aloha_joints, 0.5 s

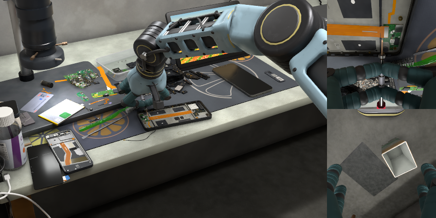R joints 91 18 -84 100 92 -96 -8, 411 3 61, 0 0 -100, 0 100 0, 112, tips 19 -66 131, 19 66 131, -19 66 131, -19 -66 131. L joints 112 29 128 55 -118 -44 -132, 507 706 17, 38 28 -88, -59 81 0, 0, tips 18 6 106, 19 -6 107, -19 -6 107, -19 6 107. Torso joints 505. Camera -311 407 555, 81 24 -54, 29 -96 1
[1.961, 0.505, 2.235, 0.957, -2.059, -0.766, -2.300, 0.00, 0.018, 0.006, 0.106, 0.019, -0.006, 0.107, -0.019, -0.006, 0.107, -0.019, 0.006, 0.107, 1.584, 0.312, -1.466, 1.743, 1.601, -1.676, -0.139, 1.00, 0.019, -0.066, 0.131, 0.019, 0.066, 0.131, -0.019, 0.066, 0.131, -0.019, -0.066, 0.131, 0.505]

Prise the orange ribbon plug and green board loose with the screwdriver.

[1.941, 0.506, 2.227, 0.939, -2.069, -0.791, -2.270, 0.00, 0.019, -0.002, 0.099, 0.019, 0.006, 0.097, -0.019, 0.006, 0.099, -0.019, -0.008, 0.092, 1.585, 0.310, -1.466, 1.741, 1.601, -1.677, -0.139, 1.00, 0.019, -0.066, 0.131, 0.019, 0.066, 0.131, -0.019, 0.066, 0.131, -0.019, -0.066, 0.131, 0.504]
